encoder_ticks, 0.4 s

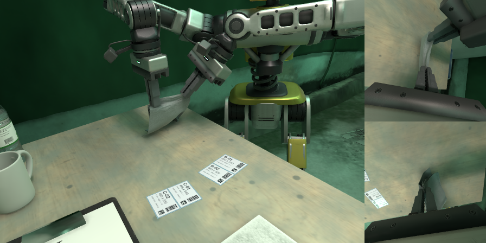R joints -39 124 44 106 -65 83 -98, 412 -304 1001, 0 0 -100, -71 -71 1, 7. L joints 103 -2 -93 95 -90 46 -116, 351 -232 1002, 10 -66 -75, -63 -62 47, 3. Torso joints 356. Camera 1009 -69 1255, -86 -24 -45, -22 97 -10
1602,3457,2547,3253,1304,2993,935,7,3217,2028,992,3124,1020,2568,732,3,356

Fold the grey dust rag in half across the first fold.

1498,3554,2562,3197,1305,2901,959,5,3162,2098,965,3130,1021,2546,645,4,356
